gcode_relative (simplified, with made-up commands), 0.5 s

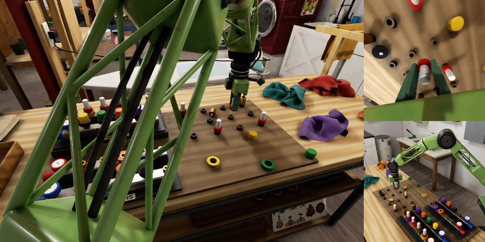R 965 -112 950, 0 0 -100, -93 -36 0, 29. Base. Camera 272 -137 1367, 76 27 -59, 33 -94 0

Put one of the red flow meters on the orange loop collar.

G91 G1 X-96.9 Y76.7 Z9.1 A0.2 B-0.2 C16.4 S18.7
